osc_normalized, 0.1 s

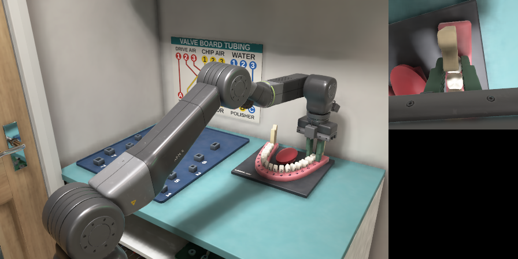R 787 -201 47, 0 0 -100, -19 -98 0, 22. Base. Camera -256 -512 595, 73 55 -40, 59 -81 -4

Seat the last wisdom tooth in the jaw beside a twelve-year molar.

[0.000, -0.002, -0.002, -0.003, 0.003, 0.000, 0.33, 0.000, 0.000, 0.000]
